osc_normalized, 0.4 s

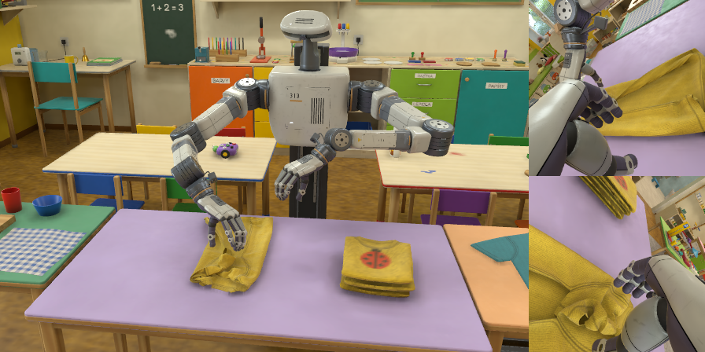R 730 -182 71, 25 5 -97, 27 96 12, 70, tips 15 4 125, 21 90 125, 4 89 125, -13 90 122, -28 91 108. L 520 -29 132, 13 -22 -97, -48 84 -26, 49, tips 15 -15 125, 21 -79 125, 4 -79 126, -13 -80 121, -27 -82 110. Camera 1933 89 752, -92 -13 -37, -13 99 -1

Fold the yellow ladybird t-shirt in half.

[-0.004, -0.016, 0.024, 0.070, -0.021, -0.001, -0.48, 0.000, 0.000, 0.000, 0.000, 0.000, 0.000, 0.000, 0.000, 0.000, 0.000, 0.000, 0.000, 0.000, 0.000, 0.000, 0.000, 0.000, 0.000, 0.000, 0.000, 0.000, -0.03, 0.000, 0.000, 0.000, 0.000, 0.000, 0.000, 0.000, 0.000, 0.000, 0.000, 0.000, 0.000, 0.000, 0.000, 0.000]
